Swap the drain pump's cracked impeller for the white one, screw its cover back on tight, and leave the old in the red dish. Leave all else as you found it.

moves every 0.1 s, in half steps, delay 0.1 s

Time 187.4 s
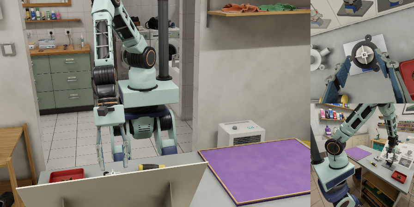C520 R461627462508593463402500478060e450506552

R601460518503500501500
R616484515
R618500512
R615520506500500500500
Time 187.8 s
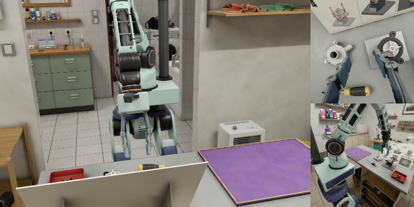C520 R483620465508593464402500479056e463499556

R612536504500502500500
R588552500
R563558495
R533550494500500500497
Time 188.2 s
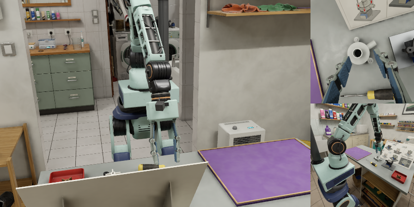C520 R505629465507593464402500480056e479501550

R513532495
R504516498
R502504499
hold
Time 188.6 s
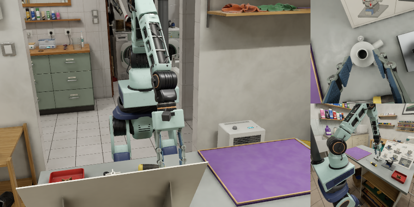C520 R508635464507593464402500480053e484505546

hold
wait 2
R501510497
R501522497
R503538492
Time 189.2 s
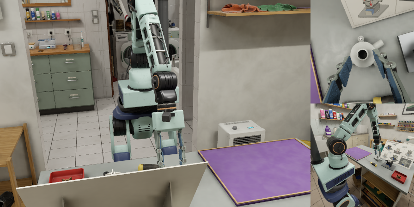C520 R508636464507593464402500480053e484506545

R503546489497498499495
R503540492
R501528497500500500500
hold
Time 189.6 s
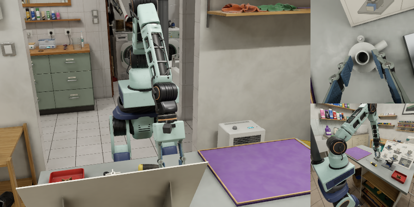C520 R509645462508593464402500479048e486511540

R500504500
hold
R500500500500500500470
R500500500
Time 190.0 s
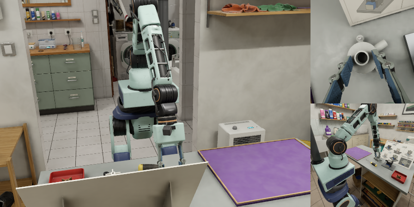C520 R508646462508593464402500479047e487512539

hold
hold
hold
hold
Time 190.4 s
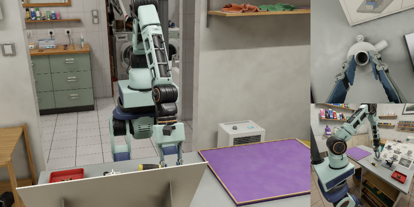C520 R508646462508593464402500479032e487512539

hold
hold
R500488500
R500474500
R496448500500504500500
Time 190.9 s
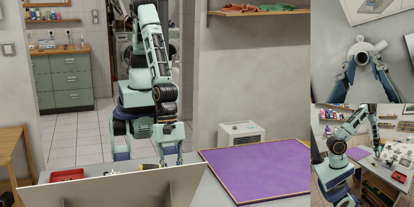C520 R509644462508593464402500479031e487511539

R488426499500508500500
R477408498500512500500
R460398496500514500500e464454552
R436404494500514500500
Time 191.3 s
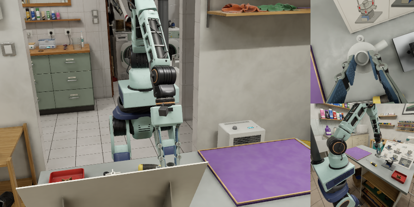C520 R505627462505593463401500486031e484503547

R418418493500516500500
R404438493500516500500
R394456491500516500500
R385478491500516500500
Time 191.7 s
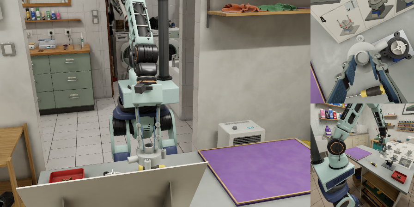C520 R486611461501593463400500497031e475496557

R387496490500516500500
R406522492500514500500
R430536495501510502500
R459536499499508503500
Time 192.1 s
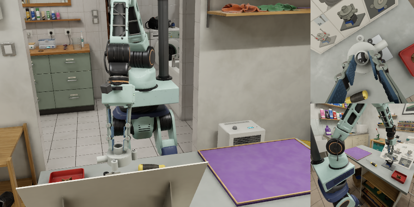C520 R464612460498593463400501508031e466497558

R481526498
R494514501500502500500
hold
R500500500
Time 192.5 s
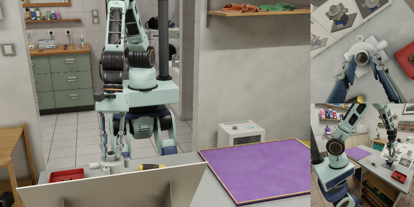C520 R460617459496593463401500511031e465499555

hold
hold
R501506502
R501514502500498500500
R501526502
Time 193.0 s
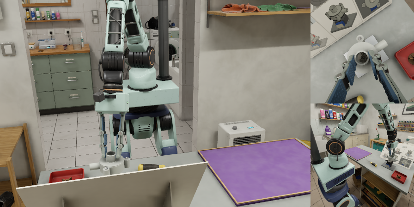C520 R460618460496593463401500511031e465499555

R501532502
R503530501
R502520499
R500510500
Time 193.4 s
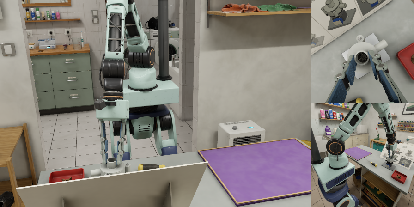C520 R460624460496593463401500510031e464501552

hold
hold
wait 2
R500502500
hold
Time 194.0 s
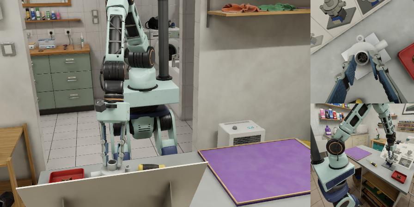C520 R460625460496593463401500510031e465502551

R500504500
R498504501
R498506501
R500508500
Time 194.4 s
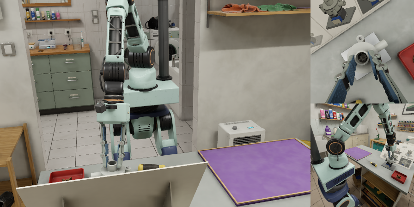C520 R460626460496593463401500510031e464502550

R500508500
R500508500
R501508502
R501510502
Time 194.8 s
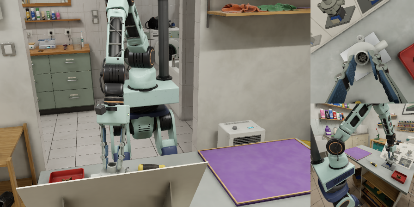C520 R460628460496593463401500510031e465503550

R501512502
R500500500
hold
hold
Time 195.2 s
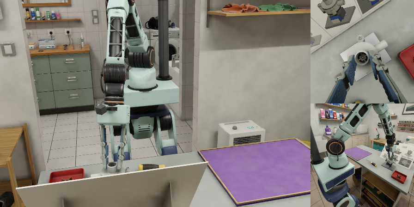C520 R460628460496593463401500510031e465503550

hold
hold
hold
R500502500500500500523
hold
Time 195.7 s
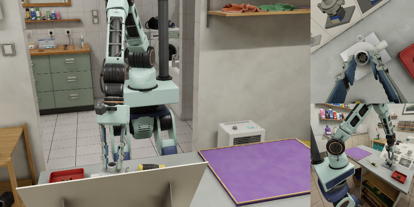C520 R460628460496593463401500510031e465503550

hold
hold
hold
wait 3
R501488502
